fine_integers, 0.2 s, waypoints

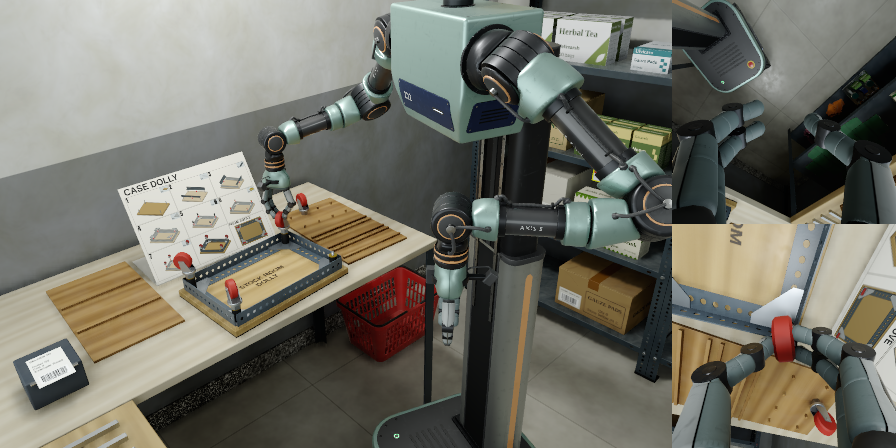R 363 -474 136, 1 1 -100, 67 -74 0, 14, tips 0 -16 144, 12 15 145, -12 16 146. L 236 313 216, 0 0 -100, 53 85 0, 39, tips 0 29 145, 12 -27 146, -12 -27 146. Base. Camera 693 1065 895, -28 -84 -46, -94 34 -6
36321,-47416,13600,-29304,-11235,-108,1423,0,-1588,14445,1151,1480,14534,-1151,1609,14599,23587,31298,21593,-8589,-30197,47,3858,0,2862,14506,1151,-2736,14648,-1152,-2677,14649,0,0,0

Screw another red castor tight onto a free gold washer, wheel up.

36352,-47862,13703,-30698,-6798,15,0,0,426,13449,1151,74,13927,-1151,-32,13907,23561,31294,21605,-8594,-30201,36,3881,0,2872,14503,1151,-2766,14640,-1152,-2688,14643,-5,-12,-5
